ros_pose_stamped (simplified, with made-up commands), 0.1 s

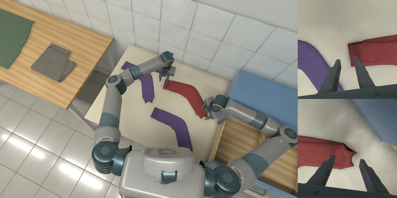R 516 -235 46, 10 6 -99, -85 -52 -12, 66. L 698 83 62, 0 0 -100, -7 -100 0, 36. Base. Camera 17 47 1264, 39 8 -92, 21 -98 0
right_pose: {position: {x: 0.5161, y: -0.2349, z: 0.0465}, orientation: {x: -0.870, y: 0.489, z: -0.029, w: 0.052}}
right_gripper: {position: 0.0663}
left_pose: {position: {x: 0.6980, y: 0.0829, z: 0.0618}, orientation: {x: -0.999, y: 0.033, z: 0.000, w: 0.002}}
left_gripper: {position: 0.0357}
base: {forward: 0.0000, left: 0.0000, turn_left: 0.000}

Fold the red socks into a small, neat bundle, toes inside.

right_pose: {position: {x: 0.5172, y: -0.2358, z: 0.0392}, orientation: {x: -0.870, y: 0.489, z: -0.029, w: 0.052}}
left_pose: {position: {x: 0.6981, y: 0.1037, z: 0.0827}, orientation: {x: -1.000, y: 0.029, z: 0.000, w: 0.002}}
